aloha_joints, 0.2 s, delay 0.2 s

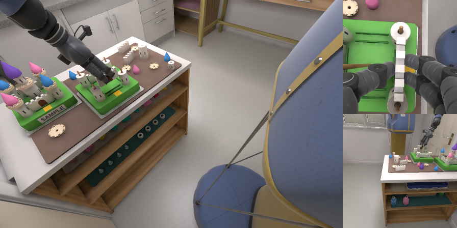R joints 112 1 -132 94 -70 26 10, 719 -24 944, -13 -36 -93, -96 29 2, 8, tips 0 -16 176, 15 14 178, -15 14 178. Torso joints 738. Camera 250 279 1305, 32 -52 -79, -89 -45 -6
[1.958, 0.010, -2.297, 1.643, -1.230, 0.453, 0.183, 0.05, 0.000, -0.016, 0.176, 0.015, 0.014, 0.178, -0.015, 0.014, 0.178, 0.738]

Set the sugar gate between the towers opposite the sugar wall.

[1.906, 0.002, -2.314, 1.619, -1.213, 0.414, 0.188, 0.00, 0.000, -0.007, 0.172, 0.015, 0.006, 0.175, -0.015, 0.006, 0.175, 0.738]
